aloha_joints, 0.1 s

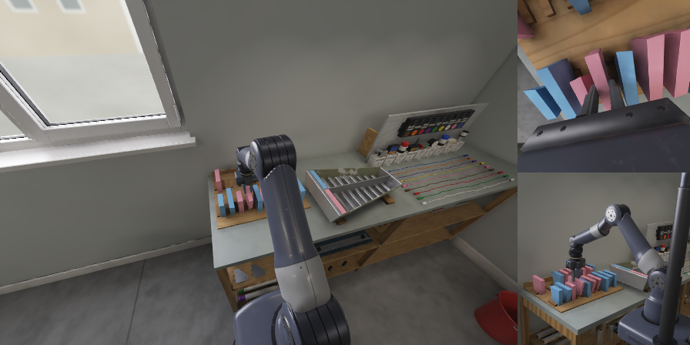R joints -3 54 63 0 62 2, 623 26 116, 1 0 -100, 1 -100 0, 21. Torso joints 576. Base. Camera 24 131 760, 73 -20 -65, -26 -97 0
[-0.046, 0.937, 1.107, -0.004, 1.090, 0.038, 0.19, 0.576, 0.000, 0.000, 0.000]

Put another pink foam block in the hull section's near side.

[-0.046, 0.872, 1.075, -0.004, 1.189, 0.037, 0.16, 0.576, 0.000, 0.000, 0.000]
